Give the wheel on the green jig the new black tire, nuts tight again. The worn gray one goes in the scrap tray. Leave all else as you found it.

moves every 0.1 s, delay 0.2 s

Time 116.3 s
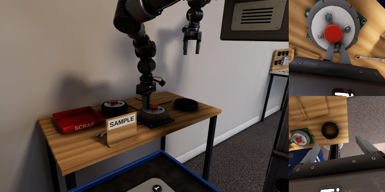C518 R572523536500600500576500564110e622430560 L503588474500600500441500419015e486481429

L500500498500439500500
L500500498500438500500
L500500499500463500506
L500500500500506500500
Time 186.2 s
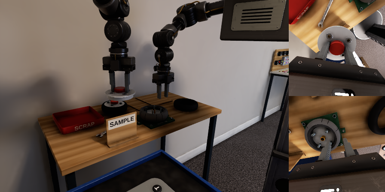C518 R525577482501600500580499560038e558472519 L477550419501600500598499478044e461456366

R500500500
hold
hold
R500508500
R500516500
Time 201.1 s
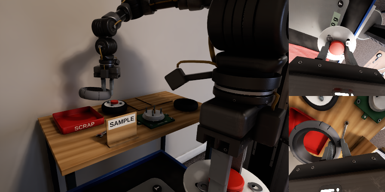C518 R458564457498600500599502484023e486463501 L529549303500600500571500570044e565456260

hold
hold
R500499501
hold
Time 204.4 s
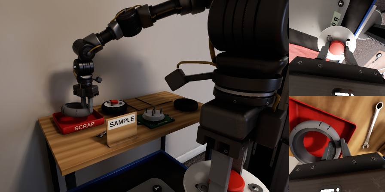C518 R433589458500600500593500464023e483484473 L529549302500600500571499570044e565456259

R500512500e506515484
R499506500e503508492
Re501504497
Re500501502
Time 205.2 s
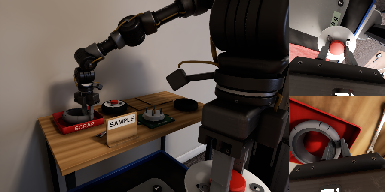C518 R433596458500600501594501465023e487493462 L530549302500600501571500570044e565456259

R500499500500500501500 L500497500
hold
hold
hold
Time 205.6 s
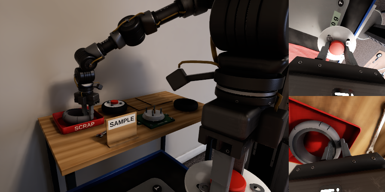C518 R433596458500600502594501465023e487493462 L530549302500600501571499570044e565456259

hold
R500500500500500500514
hold
hold
hold
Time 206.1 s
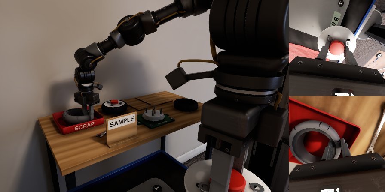C518 R433596458500600501594501465027e486493463 L530549302500600501571499570044e565456259

L500499501
hold
hold
hold
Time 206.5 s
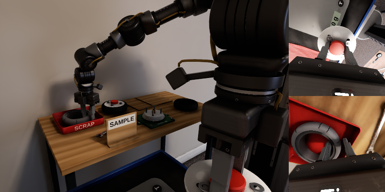C518 R433596458500600501594501465037e487493462 L530549302500600501571500570044e565456259

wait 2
R500498501499500500500
R500497501
R500497500499500500500
hold
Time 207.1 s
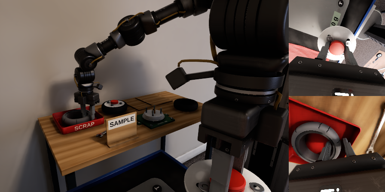C518 R433595458500600501594501465037e486493463 L530549302500600501571499570044e565456259

hold
R500499501
R500492501
R500484501
R500474501
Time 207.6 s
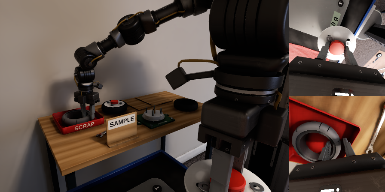C518 R433595458500600500594500465037e486492464 L530549302500600501571499570044e565456259

R500466501
R501456500
R504449499500499499500
R513448497500496499500
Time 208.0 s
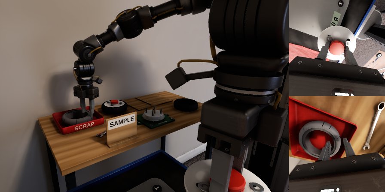C518 R432586458499600500594501465037e483484473 L529549302500600501571499570044e565456259

R526454494500491500500
R541470490500486500500
R552486487500483499500e507485531
R558497485500481499500e506492522
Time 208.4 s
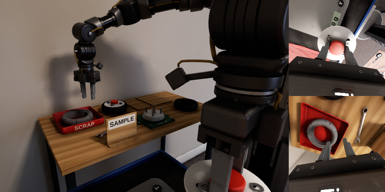C518 R435569457500600500595500468037e482470487 L529549302500600501571499570044e565456259

R559501484500480499500
R558501483500480499500
R559501484500480499500
R559500484499480499500
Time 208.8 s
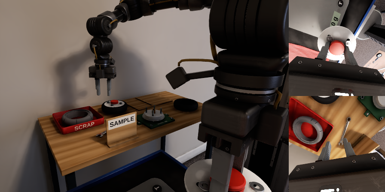C518 R457564452499600500600501494037e485465497 L530549302500600501571500570044e565456259

R559501485500480499500
R558501485500481499500e497504491
R558501485500480499500e495505484
R554500485500482499500
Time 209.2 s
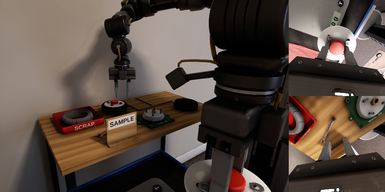C518 R479564446499600500598501520037e486467499 L530549302500600501571499570044e565456259

R550500487500483499500
R538500490500487500500
R527500493500491500500
R515500497500495499500
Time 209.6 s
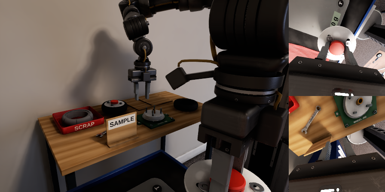C518 R500564440500600500590500543037e484469492 L530549302500600501571499570044e565456259

hold
hold
hold
hold
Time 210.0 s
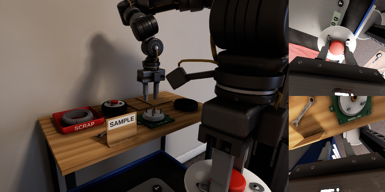C518 R508564438500600500586500551037e483471488 L530549302500600501571500570044e565456259

hold
R500501499
R500502499
hold
hold
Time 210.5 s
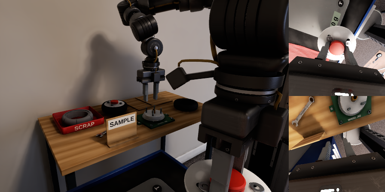C518 R508564438500600500586500551037e483471488 L530549302500600501571500570044e565456259

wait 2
B500500495
B500500486
B500500475
R500498502 L499497502 B500500465
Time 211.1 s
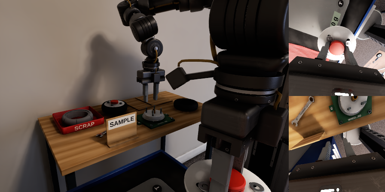C518 R508564438500600500586500551037e483472488 L530549302500600501571500570044e565456260

R500498503 B500500456
B500500447
B500500439
L500499501 B500500431
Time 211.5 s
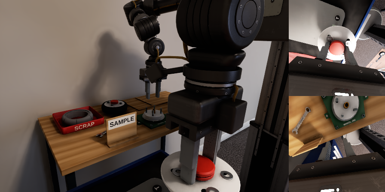C518 R510564445500600500590500544037e491471499 L522549309500600501576499565044e551456264

R501500501 B500500426
B500500422
B500500418
B500500415
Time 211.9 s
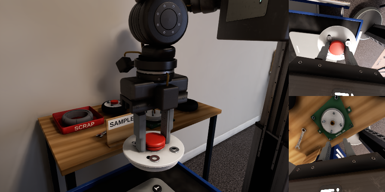C518 R520564465500600500597500525037e510471520 L503548329500600501588499548044e525456278

B500500414
R501500500 B500500414
B500500417
B500500419
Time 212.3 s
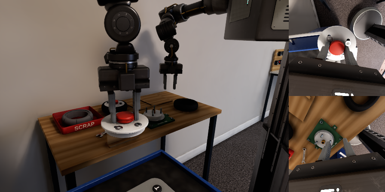C518 R536564485500600500600500501037e540471541 L487548357501600500597499525044e496456302

B500500425
B500500429
B500500436
B500500443
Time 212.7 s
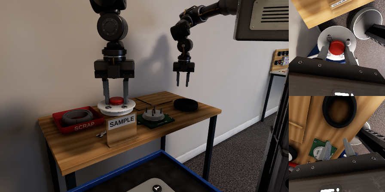C518 R556564500500600500598500478037e573471554 L479548387501600500600499503044e475456331

B500500452
B500500461
R499500499 L500499499 B500500471
L500499498 B500500481
